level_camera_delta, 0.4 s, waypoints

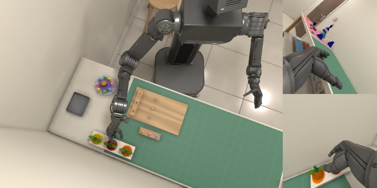R -145 1213 14, 34 70 -63, -87 -3 -49, 18, tips 12 18 105, 12 60 105, 6 36 62, -8 34 55, -18 33 50. L 628 1307 241, -66 -10 -74, -74 -8 67, 81, tips 13 10 103, 18 -89 104, 3 -89 105, -11 -90 102, -24 -88 86. Base. Camera 1384, -2 98 21, 100 2 0

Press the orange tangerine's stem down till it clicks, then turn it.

R490478519500499500501t500500500i500500500m500500500r500501499l500500500 L500500500
